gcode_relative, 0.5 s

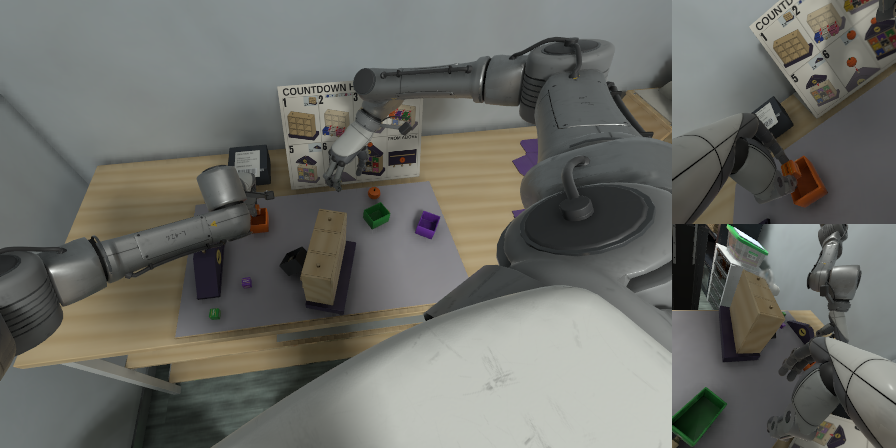R 576 -384 142, 0 0 -100, -3 100 0, 60, tips 12 12 134, 26 88 135, 7 89 135, -11 44 71. L 667 -141 95, 0 0 -100, -90 43 -1, 8, tips 16 -33 134, 17 -66 135, 7 -49 67, -11 -46 60. Base. Head -33 55. Camera 117 -43 757, 47 -31 -82, -55 -84 0

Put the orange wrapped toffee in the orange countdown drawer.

T2 G91 G1 X1.8 Y0.8 Z-27.7 A0.6 B-0.1 C0.9 S0.0
T2 M100 (thumb) -1.0 3.0 0.7
T2 M100 (index) -0.6 -1.9 0.9
